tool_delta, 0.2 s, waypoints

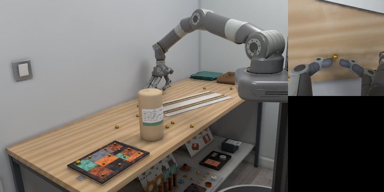R 91 479 1740, 0 100 0, -77 0 -64, 18, tips 0 -22 158, 30 125 156, 0 19 160, -30 124 157. Base. Camera 510, -2 28 96, 100 5 0

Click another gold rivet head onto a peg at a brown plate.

R500500512500500500501t500500500i500499500m500501500r500499500 B501500499
